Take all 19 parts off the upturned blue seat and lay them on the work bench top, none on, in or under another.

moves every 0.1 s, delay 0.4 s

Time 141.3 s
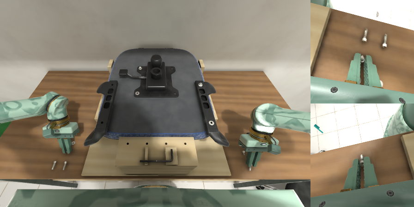C554 R593642277501582443400501500008e629552263 L403644289500582443400500500009e372555271 E500554

hold
R500500498500500501510 L500500500501500500510
R500499498500500501508 L500499500501500500507
R500495499 L500493500
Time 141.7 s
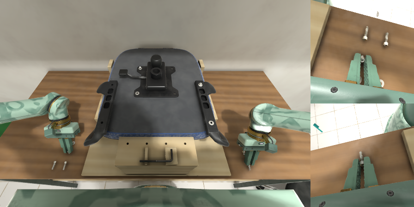C554 R593644278501582443400500500008e628553264 L403645290500582443400500500009e373556272 E500554

R500489500 L499485501501502499500
R500481501502497502500 L499472502502505497500
R501473501503493504500 L499459504504509495500
R502464502505488507500 L498450505506513492500
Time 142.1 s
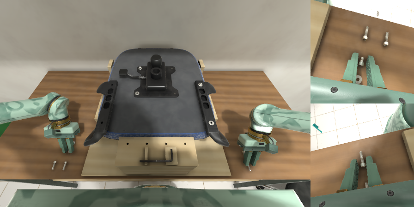C554 R593644277500582443400500500016e629553264 L404645290500582443400500500016e373556272 E500554

R501458503507485510500 L498446507507517490500
R501456503508482511500 L501445509507519489500
R501455504508479511500 L505447512507519490500
R497456506508479510500 L513450516507519491500
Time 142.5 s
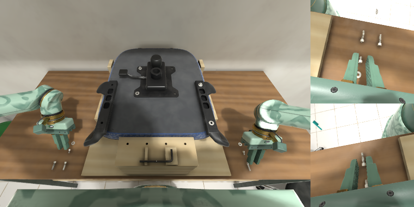C554 R594636278500584446400497494016e631549260 L403633291499584446400504508016e369550268 E500554

R492457507508479509500 L522453520507518492503
R486459508507480508500 L528456523507518493500
R480461509507480508503 L531459524506518493500
R475462510507480507500 L536466524506518493500e516484529
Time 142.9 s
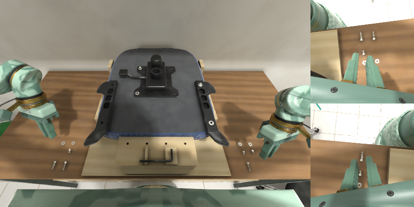C554 R594617280500590457407484467016e635542249 L404610295500590457408516535016e365540261 E500554

R472463511507481506500e497492517 L541475523507518494500e519485531
R469469512507481506500 L547486522507518495500
R466475512507480505500 L552494520507518495500
R462484512507480505500 L555500520507518495500
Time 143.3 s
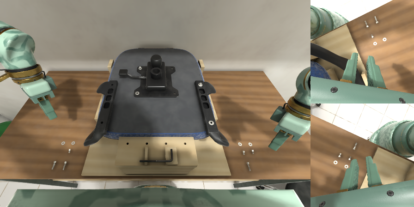C554 R589599283500595468424479438019e636538246 L415590305499595467423521561019e368534268 E500554

R458492513507481504500 L555501520507517496503
R456498514508481503500 L555501520507518496500
R457501513508481503503 L554501519507518496500
R461504511507482503500 L551504518507517497500
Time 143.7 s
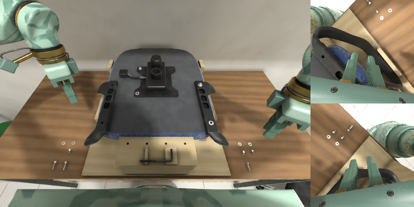C554 R576585288501598479448482417019e633535256 L435583315499597477445518582019e378529283 E500554

R466507510506484502500 L546508517507516498500
R471510508505487501500 L537515515507514498500
R477513505504490501500 L528520512506512498500
R484513503503493501500 L520522509504510499500
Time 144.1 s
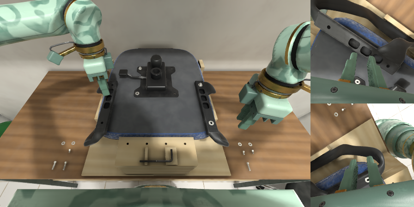C554 R557584293501600490475491404020e625535274 L459583324499599488471512595022e395529298 E500554

R491511501502496501500 L514521507503507500500
R496509501501498501500 L508517504502504500500
R499508500501499500500 L504512501501502499500
R500505499 L501508500
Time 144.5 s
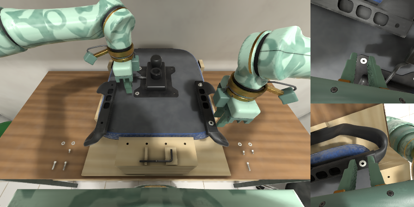C554 R544588297501600498496498400022e616538286 L476589330500600497492503600022e409531305 E500554

R500503499 L500505500
hold
L499504500
hold
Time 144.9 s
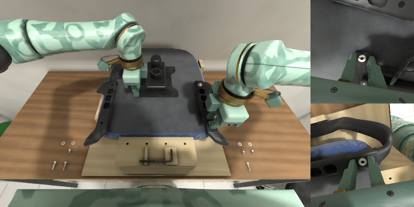C554 R542592297500600500500500400022e614541288 L480597332500600499500501600022e413535307 E500554

hold
R500503499499500500478 L499503500500500500478
R500502499 L499502500
hold
R500502499500500500500
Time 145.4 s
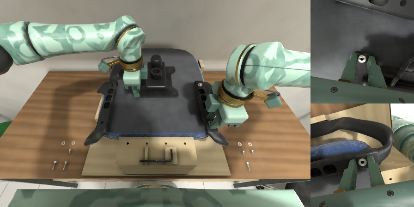C554 R542592298500600500500500400022e614542288 L480597333500600500500500600022e413535307 E500554

hold
hold
hold
hold
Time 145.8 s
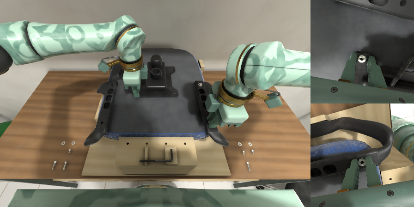C554 R542592298500600500500500400015e614541288 L480597333500600500500500600022e413535307 E500554

hold
R500499499 L499498499
R500496499 L498493499
R503490500 L495484499500498500500
R507485501 L489477496500496500500
R516484502 L475475493499493500500
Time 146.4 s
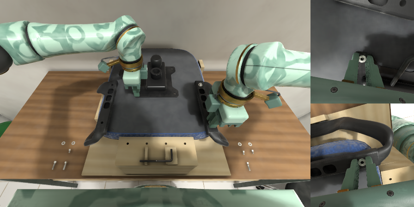C554 R542592298500600500500500400015e614541288 L480597333500600500500500600015e413535307 E500554

R527486503 L461477491499490501500
R538490505 L451484489500488501500
R546494507 L445492488500487500500
R550498508 L441498488499486500500
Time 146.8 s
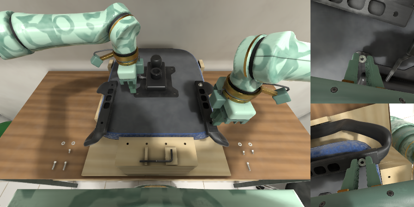C554 R544588298500600500500500400015e615539287 L476590332500600500496500600015e410532306 E500554

R549503508 L440500488499486501500
R545511508 L440500488499486501500
R541519508 L441501487500486501500
R536529507 L444508487500487501500
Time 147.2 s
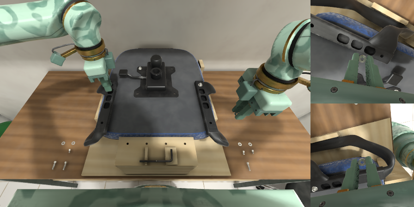C554 R562584301499600500500500400015e626537272 L454584327501600500478500597015e392528296 E500554

R532537506 L448517487499487501500
R529541506 L455530486499486500500
R525542506 L462540486500486500500
R518545504 L467546486500486501500
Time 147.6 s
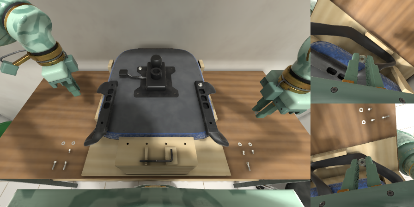C554 R581590305499600499500499400015e633539256 L429584322500600501458500591015e374530278 E500554

R511547503501500499500 L472549487500486501500
R504550503 L482553490500487501500
R499551502 L491556493501487500500
R498549501 L498557495501487500500
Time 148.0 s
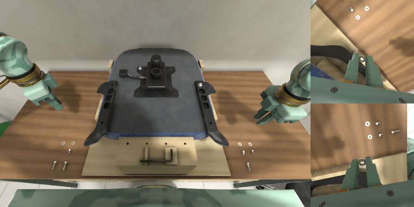C554 R593608308499600499500499400015e635541250 L410599316501600499440501580015e365536262 E500554

R497546501 L501557495501487500500
R497538501 L502552497501488500500
R498528500e495510510 L502543498500490500500
R498517500 L501528498500494500500
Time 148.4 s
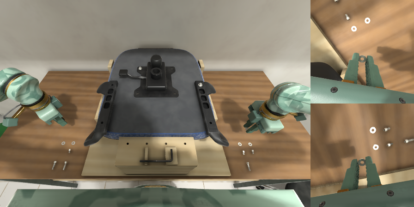C554 R594630309500600499500499400015e634547252 L403623312500600499425500566015e363542256 E500554

R499509500 L501516499
R500505498 L500508499e502501504
R500502499 L500504500
hold
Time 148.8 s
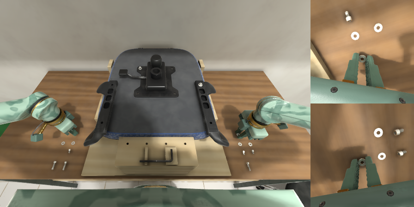C554 R594644309500600500500500400015e631553257 L404644310500600499415501552015e366550261 E500554

R500499500 L500500500
hold
hold
R500500500
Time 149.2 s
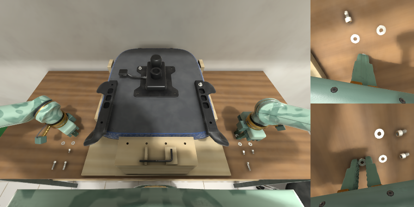C554 R593646309499600500500500400015e630555258 L403647310500600500414500552000e367551263 E500554

hold
R500500500500500500510 L500499500
R500500500500500500508 L500496500
R500499499 L500493500500500500523
R500497499 L500491500
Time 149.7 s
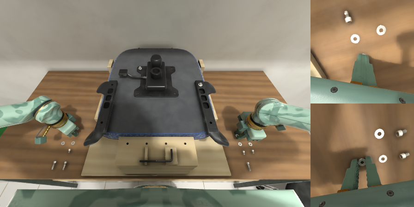C554 R593646309500600500500500400015e631554258 L404647310500600499414500552000e367551263 E500554

R500494500 L500489500
R500490500500501500500 L500485500500502500500
R500483500500505500500 L499476502500506500500
R500473501500512500500 L499462504500514500500
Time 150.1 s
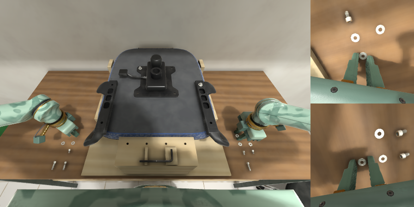C554 R594646309500600500500500400023e631554258 L404645310500600499414500552023e367551262 E500554

R500464502500521500500 L499451507500521500500
R501458503500530500500 L499445510500528500500
R501455504500536500500 L501445513499531500500
R501453505500539500500 L507448519499531500500
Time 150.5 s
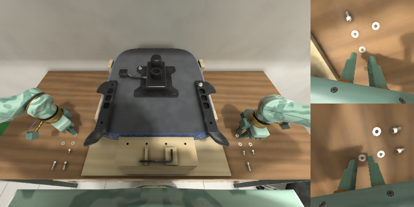C554 R594640309500600500494500400023e631552256 L403636311500600500418500558023e365548260 E500554

R498454507499540501500 L515451524499531499500
R492456509499540501500 L522455529500530500500
R486458511500538500500 L527459532500528500500e517481535
R480461514500536500500 L529462533500527500500
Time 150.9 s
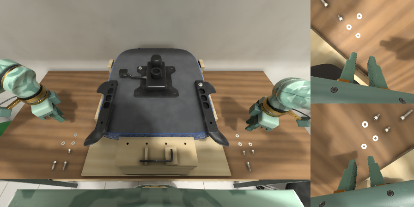C554 R594621311500600501449501414023e634546253 L404612316500600500449500586023e364541258 E500554

R475463515499535500500 L533466532500528500500
R473464516499535500500 L538476530500528500500
R472468517500535500500e487486531 L543485529500527500500
R468475518500535500500 L549493528500527499500
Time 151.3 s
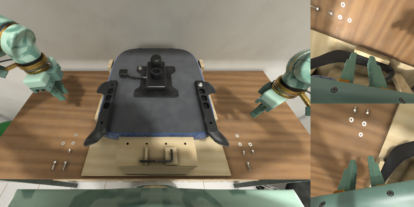C554 R590602315500600501410500457023e634542255 L414593329500600500491500600023e369534270 E500554

R465482519500535500500 L552498527501528499500
R462491520500534500500 L552500527501527499500
R459497520500534501500 L552500526501527500500
R458499520501534501500 L553500526501528500500
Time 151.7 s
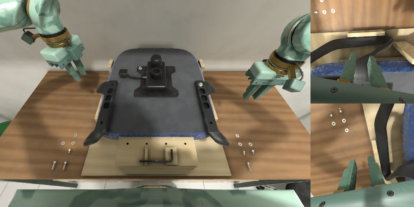C554 R578587322500600500400500509023e629537267 L431583343500600499533501594023e382527286 E500554

R461502519501532500500 L551502526501527499500
R464505516501529500500 L547506524501525499500
R469507513501525501500 L540510522501522499500
R477510509501520501500 L531515519501519499500
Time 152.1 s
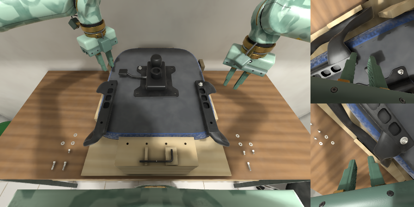C554 R561583330500600499418501558023e618532283 L455583355499600499569501572023e402524301 E500554

R483512506500514500500 L524519515501516500500
R489511503500509500500 L516521511501512500500
R494510502501505501500 L509519508501508500500
R498509500 L504515504501504500500
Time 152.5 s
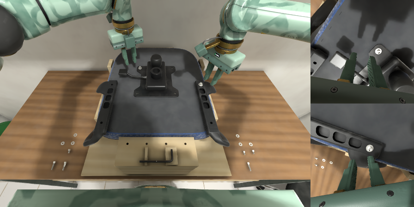C554 R546586337500600500449500586023e606528294 L474586365500600499591500542023e426526309 E500554

R500507499 L501512501
R500505499500500500500 L500508500
R500504499 L499504500
hold
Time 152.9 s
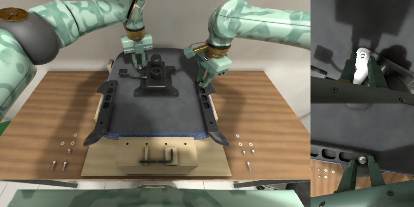C554 R542591339500600500460500592023e602530297 L481594369500600500596500527023e439531311 E500554

L500503500
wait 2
R499501500500501500500 L499500500499506499500
R499498500500502500500 L498498500499512499500
R499498500500502500500 L498497501500514500500
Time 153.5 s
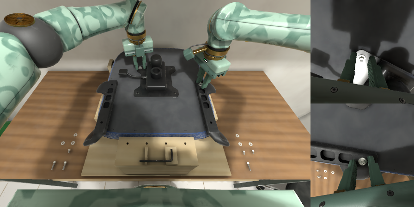C554 R542592339500600500460500592022e602531298 L481596370500600500596500526023e439534311 E500554

R499498499500502500477 L499498500500513500477
L500499499500508500500
R500499499500497500500 L500499499500499500500
R500499500500477500500 L499499499500477500500
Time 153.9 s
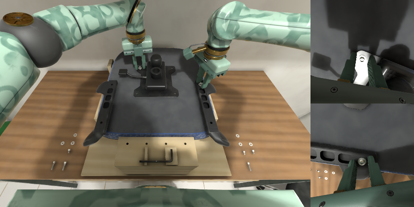C554 R542591339500600500462500592023e601530297 L480596370500600499599500515023e439533311 E500554

R500499499500456500500 L499499499500456500500
R500499499500447500500 L499499499500447500500
R500499499500445500500e500517500 L500499499500445501500
R500500499500445500500 L500499499500445501500
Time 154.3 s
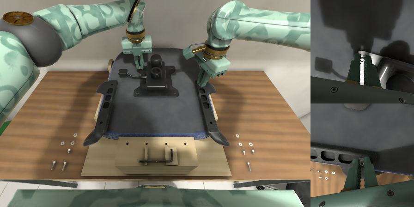C554 R541591339500600500457500590008e601530298 L480596370500600500599500512008e439533311 E500554

R500500499500446500500 L500499499500445500500
R500500498499446500500 L500499500500445500500
R501500498499446500500 L500499500500446500500
R501500498499445500500 L500499500500446500500e499506501
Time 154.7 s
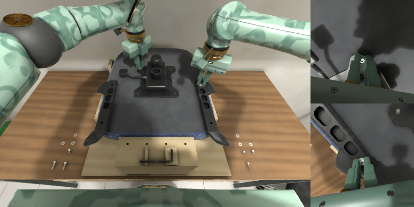C554 R541591339500600500405500532008e602536298 L480596370500600500561500579008e439534311 E500554

R501500498500446500500 L500499500500446500500
R501500498500445500500e498517499 L500499501500445501500
R501500498499445500500 L500499501500445501500
R502500498499445500500 L500499501500445501500
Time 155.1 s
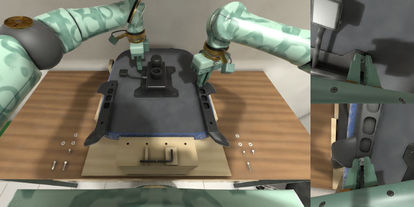C554 R541591339500600500413500451008e601542298 L480596370500600500482500598008e439535311 E500554

R502500498499446500500e496516499 L500499501501446500500
R502500498500446500500 L499499501501446501500
R502500499500446500500 L499499501500445501500
R502500499500446499500 L499499501500445501500
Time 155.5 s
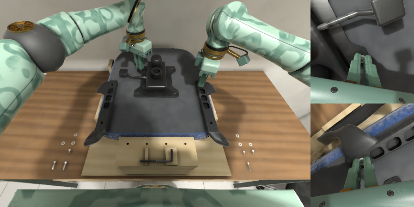C554 R541591339500600500478500402008e600549298 L480596369500600499415501552008e439537311 E500554

R502500499500445499500 L499499501500445501500
R502500499500445500500e498506499 L499499501500445501500
R502500499500445500500e501499500 L498499501500445501500e501507500
R501500499500446500500e501499500 L498499501500446502500
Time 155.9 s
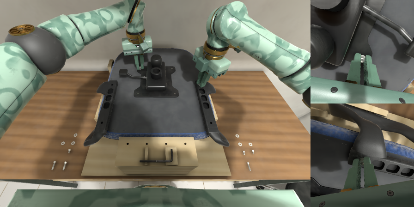C554 R541591339499600500557501418008e598555297 L481596369501600499404501472008e438538311 E500554

R501500499500446500500e500500500 L498499501500446501500
R501500499500445500500e500500500 L498499501500445501500
R501500499500446500500e500500500 L498499500500445501500
R501500499500446500500e501499500 L498499500499445501500
